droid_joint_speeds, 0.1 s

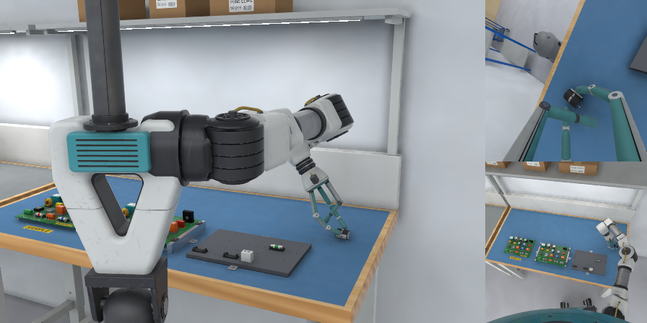R joints 94 34 -122 48 -96 93 131, 605 -477 41, -28 -54 -80, 37 71 -61, 61, tips 0 53 154, 25 14 200, -25 14 199. Torso joints 383. Base. Camera -784 -297 599, 97 9 -25, 9 -100 -2

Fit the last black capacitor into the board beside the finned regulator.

[0.15, 0.94, 0.42, 0.57, 0.39, -0.55, -0.33, 0.65, 0.000, 0.000, 0.000, 0.000, 0.000, 0.000, 0.000, 0.000, 0.000, 0.000, 0.000, 0.000, 0.00]
